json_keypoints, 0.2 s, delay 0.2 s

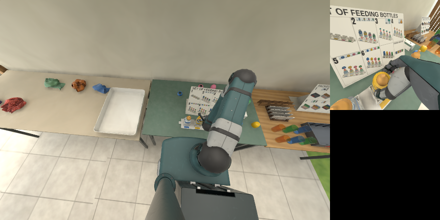R 416 -106 136, 33 36 -87, 49 -85 -17, 52, tips 14 14 124, 23 80 125, 7 81 125. Base. Camera 4 178 1037, 46 4 -88, 9 -100 0
{"arm": {"points": [376.5, -149.6, 241.0, 398.0, -75.8, 142.2, 433.1, -136.8, 130.1], "thumb": [13.6, 14.0, 124.3], "index": [23.4, 80.1, 125.4], "middle": [6.8, 81.0, 125.0]}, "base": [0.0, 0.0, 0.000]}

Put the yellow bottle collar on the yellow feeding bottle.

{"arm": {"points": [372.7, -150.1, 237.9, 396.0, -72.2, 141.3, 433.0, -140.2, 127.4], "thumb": [13.5, 9.9, 124.3], "index": [23.4, 84.0, 125.4], "middle": [6.8, 84.1, 125.0]}, "base": [-0.2, 0.0, 0.000]}
